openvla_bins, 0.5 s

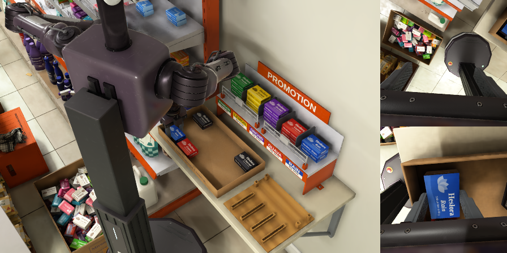R -66 23 1911, 5 70 72, 82 -44 37, 55. L -327 -153 1819, 5 70 72, 86 34 -39, 110. Base. Camera 2240, -5 -70 -72

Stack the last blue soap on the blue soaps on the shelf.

143 95 83 128 128 128 120 128 128 128 128 128 128 255 128 128 128
